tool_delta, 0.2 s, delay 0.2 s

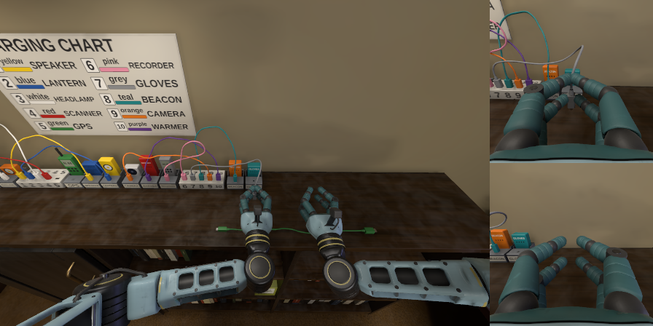R 204 464 357, 0 1 100, 100 0 0, 13, tips 19 -14 131, 19 15 131, -19 14 131, -19 -15 131. L 30 470 370, 0 0 100, 100 0 0, 0, tips 19 5 129, 19 -5 130, -19 -11 131, -19 11 131. Base. Head 0 43. Camera 572, 0 68 73, 100 0 0

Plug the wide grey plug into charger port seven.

R500502495500501500501i500500500m500500499r500500500 L489503580499499499500t500475483i500536471m500540470r500460471 B500500500 E500500
